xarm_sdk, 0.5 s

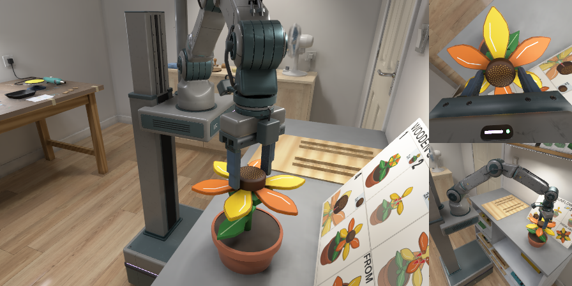R 438 -527 194, 1 0 -100, 50 87 1, 68. Base. Camera 554 -963 460, -36 84 -41, 92 40 0
arm.set_servo_cartesian([437.9, -526.9, 194.0, 179.6, 0.4, 150.0])
arm.set_gripper_position(526)
base.move(0.0, 0.0, 0.0)

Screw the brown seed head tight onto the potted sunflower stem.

arm.set_servo_cartesian([437.8, -527.5, 194.8, 180.3, 0.5, 214.5])
